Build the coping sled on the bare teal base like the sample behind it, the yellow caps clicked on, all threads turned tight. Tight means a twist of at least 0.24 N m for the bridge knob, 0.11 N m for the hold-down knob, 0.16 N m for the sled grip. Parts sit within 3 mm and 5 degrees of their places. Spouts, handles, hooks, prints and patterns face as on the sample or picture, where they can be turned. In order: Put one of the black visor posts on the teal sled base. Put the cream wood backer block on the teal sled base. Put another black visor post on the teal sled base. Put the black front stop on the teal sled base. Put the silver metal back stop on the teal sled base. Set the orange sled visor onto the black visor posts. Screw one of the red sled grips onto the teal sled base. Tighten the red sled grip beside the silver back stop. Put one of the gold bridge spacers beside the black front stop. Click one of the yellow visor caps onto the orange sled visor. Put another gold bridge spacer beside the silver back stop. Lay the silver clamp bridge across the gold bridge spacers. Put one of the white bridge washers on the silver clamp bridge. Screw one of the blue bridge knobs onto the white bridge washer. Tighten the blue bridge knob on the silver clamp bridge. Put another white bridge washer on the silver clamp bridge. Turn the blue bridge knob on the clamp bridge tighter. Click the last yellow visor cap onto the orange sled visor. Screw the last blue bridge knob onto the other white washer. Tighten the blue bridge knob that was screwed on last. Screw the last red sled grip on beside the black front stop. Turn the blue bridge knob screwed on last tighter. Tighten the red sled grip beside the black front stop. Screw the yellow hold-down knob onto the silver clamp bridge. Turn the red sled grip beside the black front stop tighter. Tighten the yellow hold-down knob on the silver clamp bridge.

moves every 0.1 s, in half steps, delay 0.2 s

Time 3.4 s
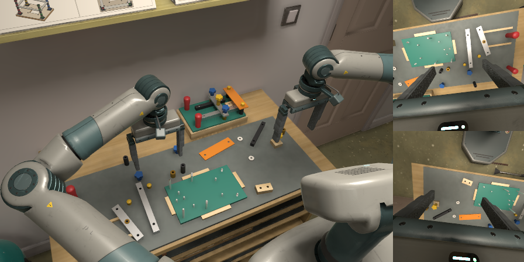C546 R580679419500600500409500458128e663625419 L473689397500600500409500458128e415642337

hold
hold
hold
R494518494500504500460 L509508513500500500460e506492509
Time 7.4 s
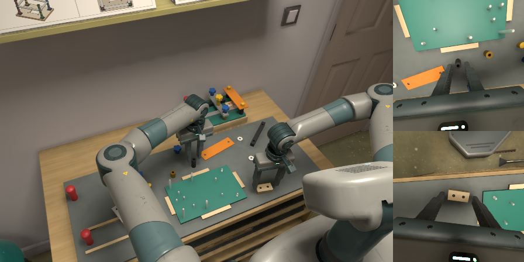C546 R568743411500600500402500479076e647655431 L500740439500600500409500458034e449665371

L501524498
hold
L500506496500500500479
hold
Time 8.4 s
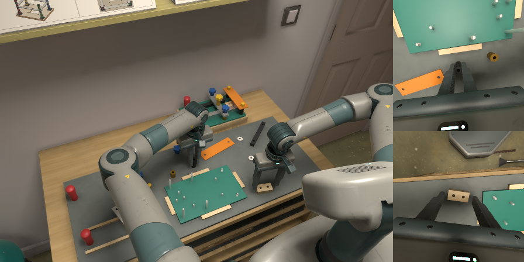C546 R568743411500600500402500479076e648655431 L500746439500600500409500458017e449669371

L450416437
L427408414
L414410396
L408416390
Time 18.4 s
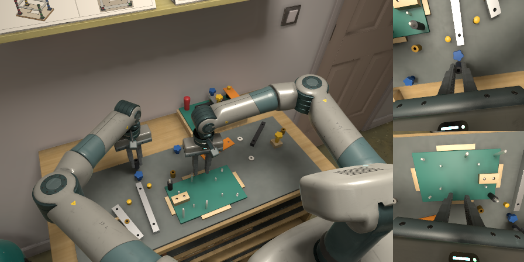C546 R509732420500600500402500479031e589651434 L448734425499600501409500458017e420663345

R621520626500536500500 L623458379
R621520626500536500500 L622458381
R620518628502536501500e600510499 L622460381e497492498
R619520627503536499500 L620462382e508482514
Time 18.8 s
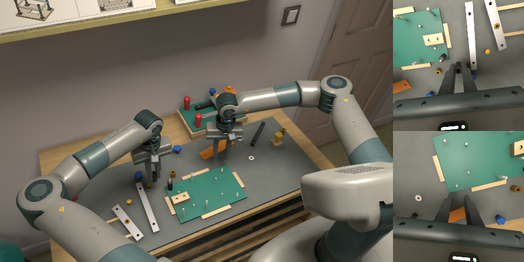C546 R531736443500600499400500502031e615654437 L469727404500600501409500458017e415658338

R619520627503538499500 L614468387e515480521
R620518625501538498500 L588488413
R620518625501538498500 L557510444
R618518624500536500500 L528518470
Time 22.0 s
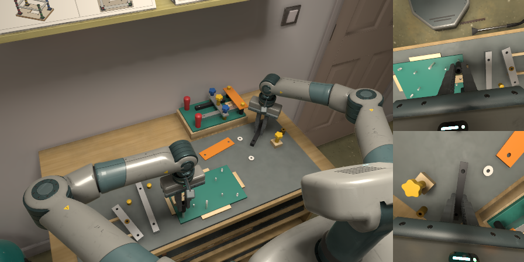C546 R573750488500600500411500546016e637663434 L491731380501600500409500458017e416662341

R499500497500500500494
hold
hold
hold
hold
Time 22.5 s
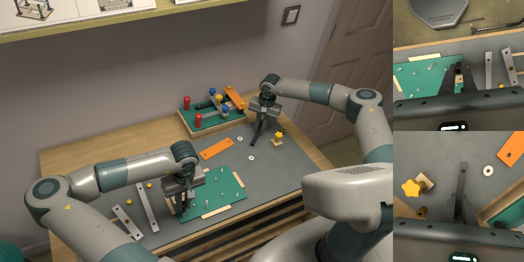C546 R573750488500600500411500546016e637663434 L491732380500600500409500458017e417662341

L499522497
L499544497
L499562497
R499498497 L499564497
R499484494e494486501 L499550497
R492468486500502500500e500480500 L500532500
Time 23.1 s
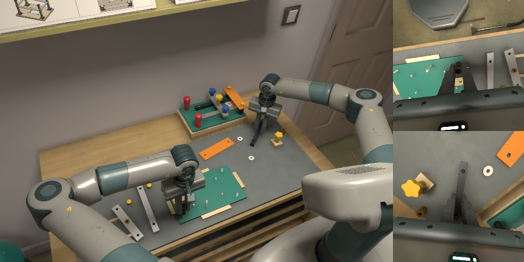C546 R573750488500600500411500546016e637663434 L491738380500600500409500458017e417667341

R474452455500510500500e502474501 L501516498
R451450420500516500500e499474502 L499506497500500500510
R431460388500524500500e494478501 L499498497501500498508
R421472370500526500500e482482505 L499494497
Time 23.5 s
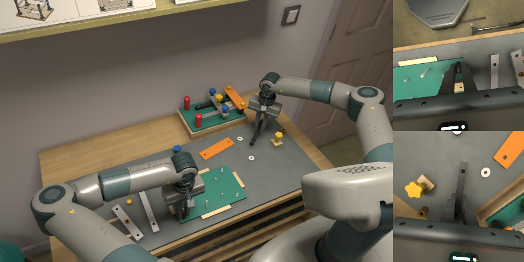C546 R571746484500600500413500548016e638659434 L491744380499600500409499458017e417670341

R417482362498528499500e472490506 L499484497
R416486360497528501500e461492509 L501466498500500500500
R414488358497530501500e449492510 L497434501e501482503
R413488357499530502500 L487408501e494436498
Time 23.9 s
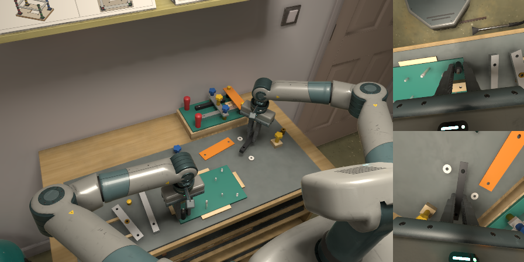C546 R558742464501600501420500561016e635656435 L491743380500600500409500458025e417669340

R413488357500530500500 L451420507
R414488358500530500500 L409448516500500500510
R414488358499530502500 L379488523
R414488358497530501500 L366518525
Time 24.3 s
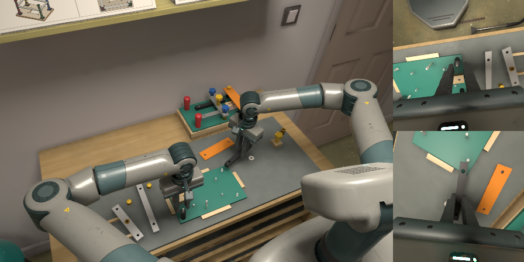C546 R544740442500600501432500573016e625655436 L487731381500600500409500458028e414660337

R414488358497530501500e391498500 L374546524
R416488360498530499500e380496495 L391564519
R417490362500528500500e377498489 L426564512
R423498371499526502500e382506485 L458556507
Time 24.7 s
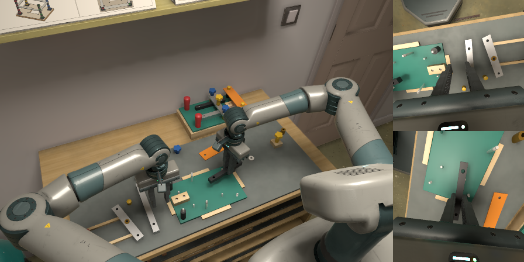C546 R529739419500600500445500583016e608654437 L467734386501600499409500458035e407662324

R443512403499520502500 L483536501
R467522439499514502500
R488524471
hold
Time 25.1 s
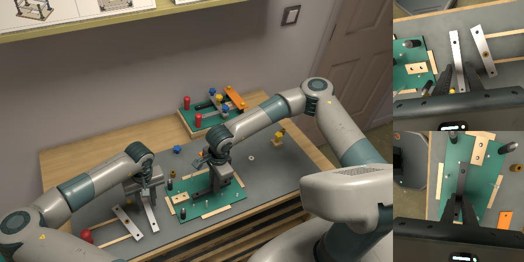C546 R517739401501600500457500590016e592655435 L459742387500600500409500458035e406666322

hold
hold
hold
hold
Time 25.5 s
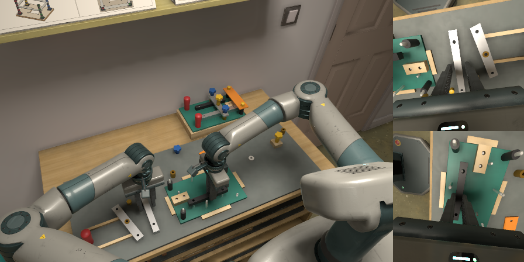C546 R516742398500600500459500591016e591657435 L459743387500600500409500458035e406666322

L503498499
R504498500 L504498500
hold
R504500500 L504498500
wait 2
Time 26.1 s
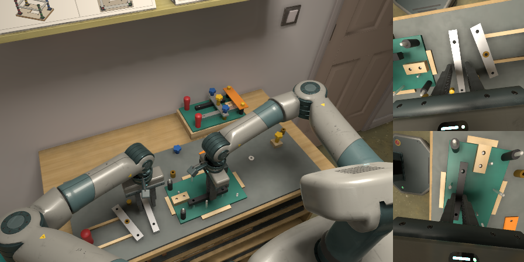C546 R516742398500600500459500591016e591657435 L459743387500600500409500458035e406666322

R503498499
hold
R504498498 L503500499
R504502498 L503510499
R504510498 L503524499
R504518498 L503532499
R504526498 L503532499
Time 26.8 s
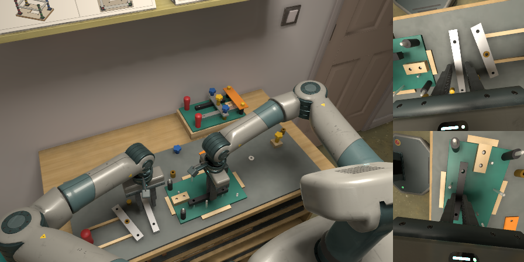C546 R516742398500600500459500591016e591657435 L460744387500600500409500458035e407667322

R504528498 L503524499
R503526499 L503516499
R503516499
R503508499 L503502499500502500479
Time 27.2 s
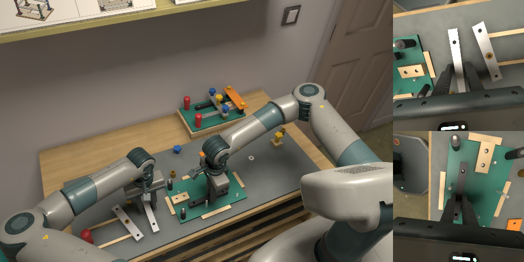C546 R517746398500600500459500591016e591660434 L460749387500600500409500458035e407669322

hold
hold
L501500498
hold
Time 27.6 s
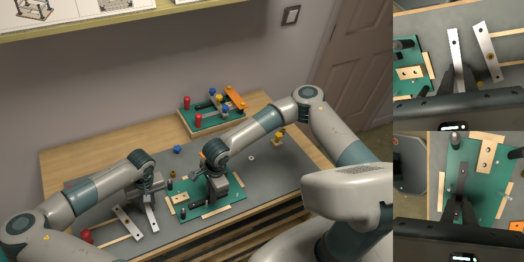C546 R517748398500600500459500591016e591661434 L460750387500600500409500459021e407670322

L501500498500500500493
hold
hold
hold
L503500499502500501504
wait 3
R503498499500500500510
R503494499500500500507
R503480499
R502464504 L503496499
R506450535500496500500 L503484499
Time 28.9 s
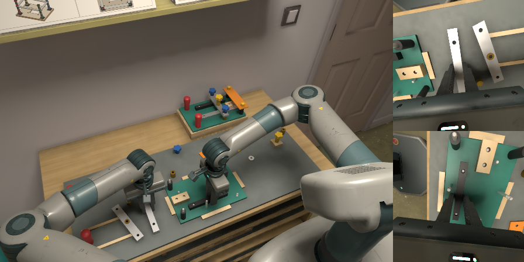C546 R517748398500600500459500591023e591661435 L460750387500600500409500459021e407670322

R511446576500494500500 L503462499500498500500
R516460617500490500500 L510424504500492500500
R520482640500488500537 L521390511500482500500
R522502656500486500500 L544376523499462502500
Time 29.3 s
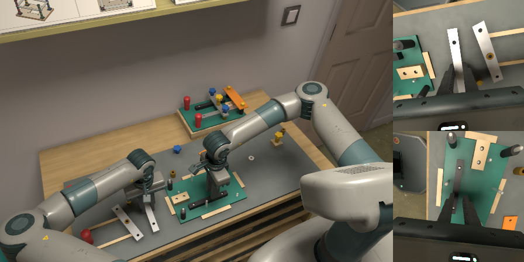C546 R517741405500600500457500590023e596656436 L460747387500600500409500458021e407667322

R524512661502484501500 L565378536499440502500
R522514663502484501500e531508503 L585404544500422500500e543448589
R522516663502484501500 L597432552500410500500
R522516660502486501500 L602458552500406500500
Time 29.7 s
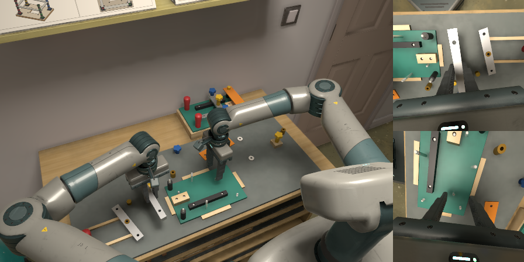C546 R520740427500600499451501587060e603656436 L465731390500600500418500443021e409661328

R520516648502486501500 L602476555502404501500
R517522615 L602492555502402501500
R511526576503492499500 L604504556503402499500
R506520539 L604520556503402499500
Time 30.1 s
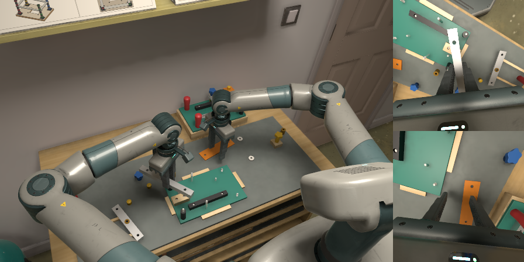C546 R524743456500600499443501582060e605659437 L483722400499600499463499407021e421655347

R502512515 L601536554503404499500
L589566547502414501500
L574588537502430501500
L547588523500454500500
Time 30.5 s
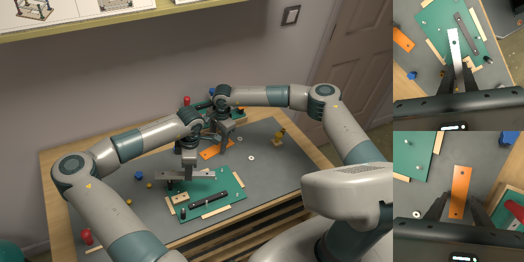C546 R525747463500600499441501580060e604661436 L499726409500600499516499401021e433659360

L524570510e522544514
L508542503503490499500e506526502
Le503508502
hold
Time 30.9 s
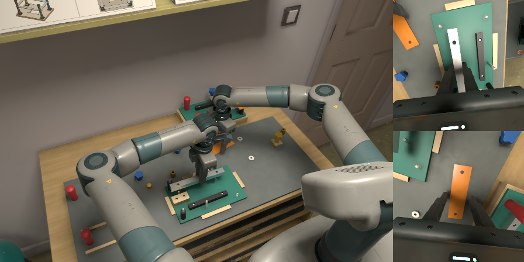C546 R525747463500600500441500580060e604661436 L507739414500600499541499409021e439667364

R501498498
hold
hold
hold
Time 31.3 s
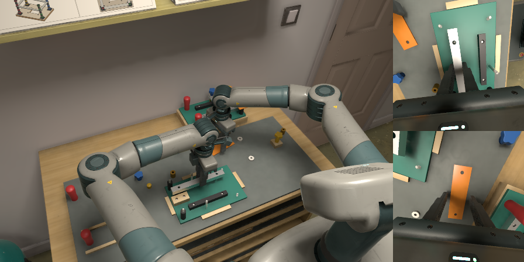C546 R525747463500600500441500580060e604661436 L507741414500600500542500409021e439667364

hold
R498496496 L498498496
hold
L498498496
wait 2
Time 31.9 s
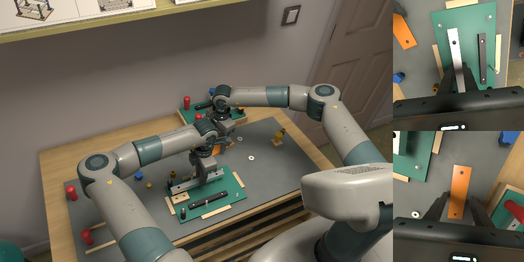C546 R525747463500600500441500580060e604661436 L507741413500600500542500409021e438667364

hold
R500506496 L501502498
R500516496 L501508498
R500522496 L501518498
R502520497 L501524498500502500500
R501514498 L501526498
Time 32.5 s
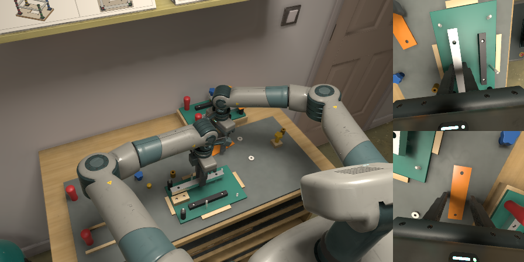C546 R525748463500600500441500580060e604662436 L507742413500600500542500409021e438667364

R501508498 L501524498
L501516498
R499500497500500500479
R499500497
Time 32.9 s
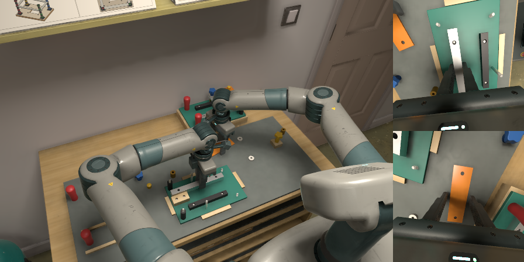C546 R525751463500600500441500580060e604664436 L507747414500600500541500409021e439670364

hold
hold
hold
R502500497500500500493
R502500497500500500504
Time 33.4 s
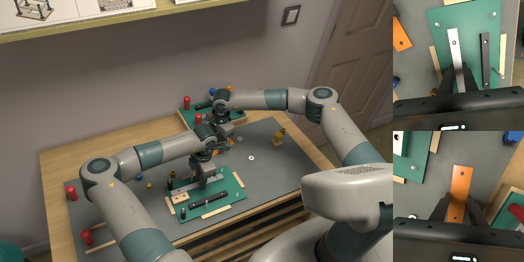C546 R525751463500600500441500580045e604664436 L507748414500600500541500409021e439671364

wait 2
L499498497500500500510
L499494497500500500506
L499478497
L501454498
L501412498
L492382497500496500514
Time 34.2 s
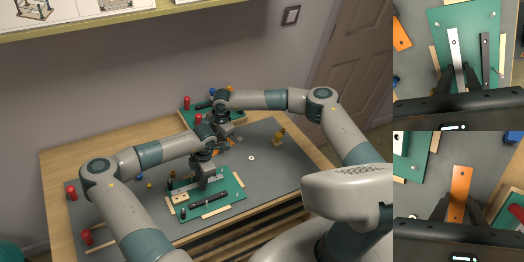C546 R525751463500600500441500580045e604664436 L507746413500600500541500409031e439669364

L449390491500478500500
R499498497 L399422484500456500500
R499482497 L356462478498438499500
R495460490500496500500 L335486476498430499500
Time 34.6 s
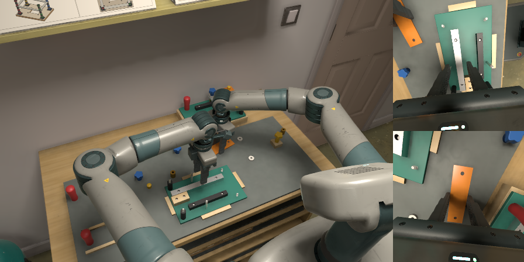C546 R525751463500600500441500580045e604664436 L505731413500600500544500410045e437661363

R483426468502482501500 L328498472500426500500
R466404438502466501500 L328502472499426502500
R447406405500446500500e467446496 L328502472499426502500e431498402
R434422380500432500500e448452493 L327504474499426502500e442496409
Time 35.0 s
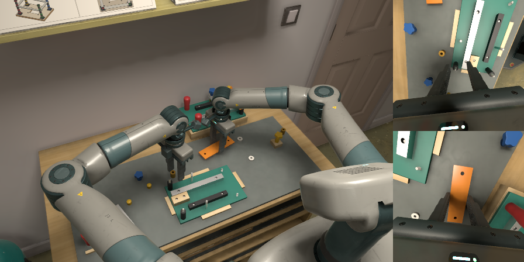C546 R523744460500600500437500577045e604659437 L477727410501600500577500436045e419659344

R423446364498422499500 L325504475499424502500
R421464356498418499500 L325504475501424503500
R417474353498416499500 L326504476501424503500
R417478351500416500500 L329504475501426503500
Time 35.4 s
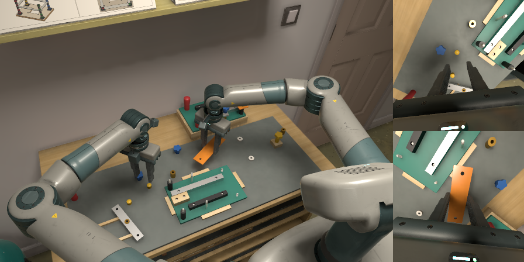C546 R512733441500600501413500549045e595652435 L449728406501600499596499473045e409659329

R418482349499416502500 L329504475501426503500
R418482349499416502500 L329502475501426503500
R419486354497416501500 L332502474501426503500
R424490362498422499500 L340500477501430503500e493498481
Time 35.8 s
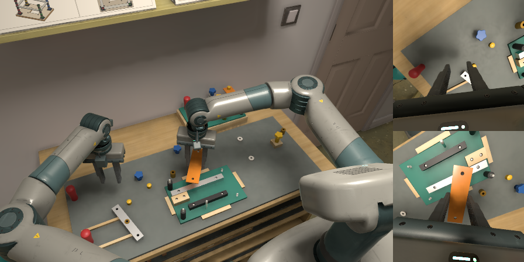C546 R498729418500600501400500503045e579650431 L420729403501600500599500515045e404660318

R443506395500440500500 L368500481501442503500e497496493
R465520431500462500500 L404500484501458503500
R485524467 L446498492501476503500
R499514487499492502500
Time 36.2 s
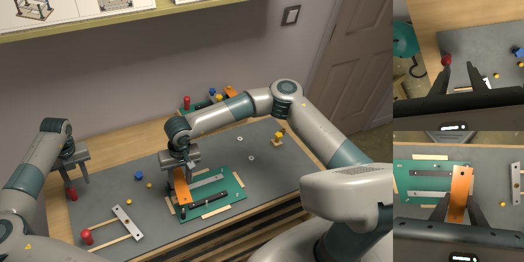C546 R486729397501600501407501463045e565651425 L395730399501600499587500550045e403659315

R502504497
hold
hold
hold
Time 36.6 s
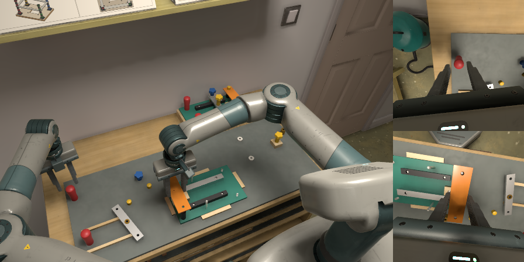C546 R485731395500600500409500458045e564652425 L390730399500600500583500556045e403659314

hold
L504498500
R504498500 L506496502
hold
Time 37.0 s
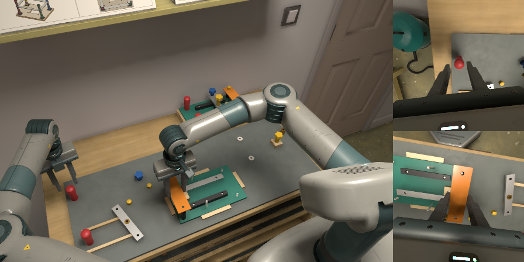C546 R485731395500600500409500458045e564652425 L390730399500600500583500556045e403659314

hold
hold
hold
R503504499 L504518498
R503512499 L505540496
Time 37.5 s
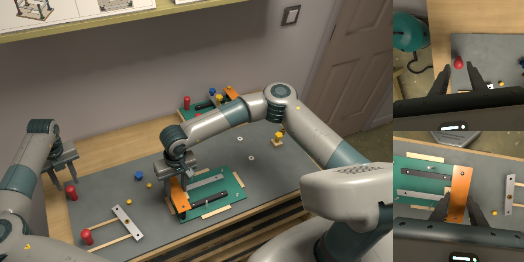C546 R485731395500600500409500458045e564652425 L390730399500600500583500556045e403659315

R503520499500502500500 L505554496
R503526499 L504552498
R503528499 L503540499
R503526499 L504526498
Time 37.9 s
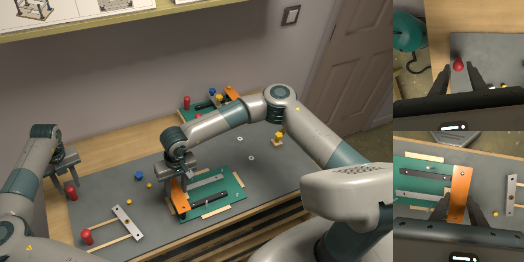C546 R485734395500600500409500459045e564654425 L390737399500600500583500556045e403662315

R503516499 L504512498
L504504498501500498479
hold
L501500498
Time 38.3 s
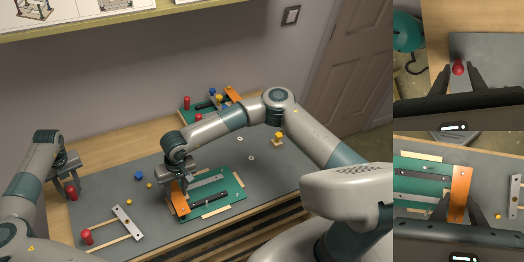C546 R485738395500600500409500459045e564656425 L391741399500600500583500556030e403664315

hold
hold
R503498499500500500510 L506482499499500502494
R503494499500500500507 L513464501499496502500
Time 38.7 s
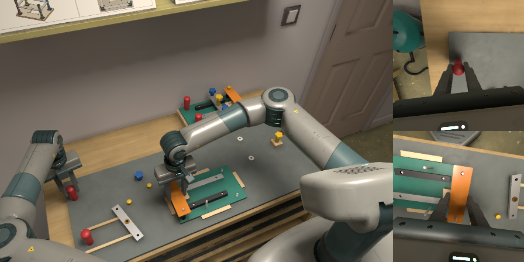C546 R485738395500600500409500459045e564656425 L391741399501600500583499556029e403664315

R504480500 L547442511499488502500
R511460505 L586430521500480500500
R540444527 L624440528500472500500
R572436555500500500480 L646456535500466500500
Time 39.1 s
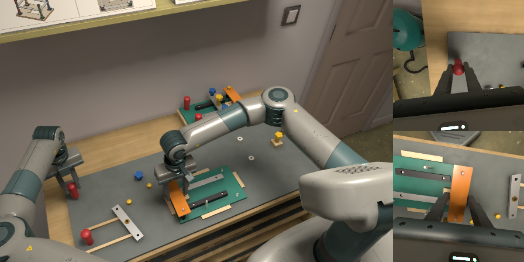C546 R485736395500600500409500459055e564655425 L396734400500600500580500561029e403661315

R601450583e562476529 L658472538500462500500e521488553
R622470598e631482547 L664480540500460500500
R631488604e645490544 L665482538500460500500
R636496607e654494538 L665484538499460497500
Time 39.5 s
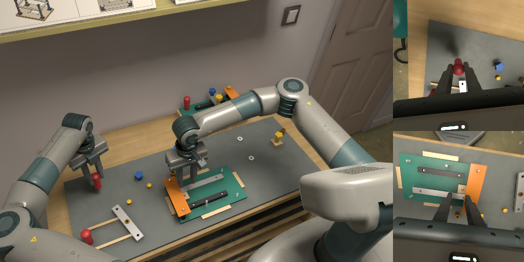C546 R498727406501600500409501459035e579650431 L420728406499600500566500575029e406659322

R636498607 L665482538499460497500
R636500607 L664482537499460497500
R636500607 L664484537500460500500e557494593
R636502607 L662484539500460500500e566490598
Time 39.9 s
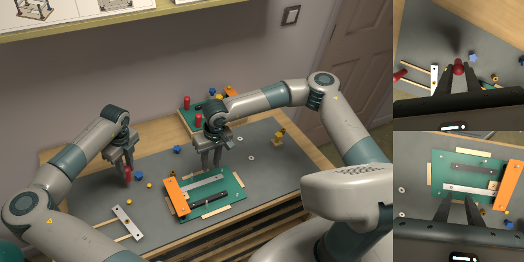C546 R517727422500600500409500459035e598649436 L443726412500600500550500587029e410659331

R636500607 L664484540500460500500
R636502607 L664484537500460500500
R635500609 L662482539500460500500
R633500608 L662482539500460500500
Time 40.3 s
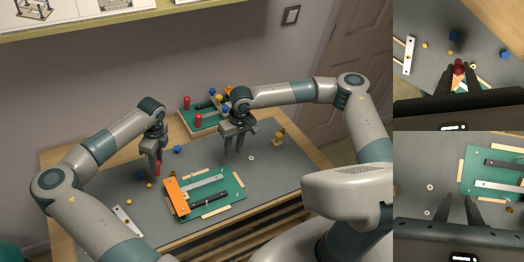C546 R542728441500600500409500459035e627650436 L473724419500600500527500596029e423657350

R633500608e602504477 L662484539501460498500
R634500606e588502477 L662484539501460498500
R634500606e579504476 L662486536501462498500
R634500606e569508477 L659490536500462500500
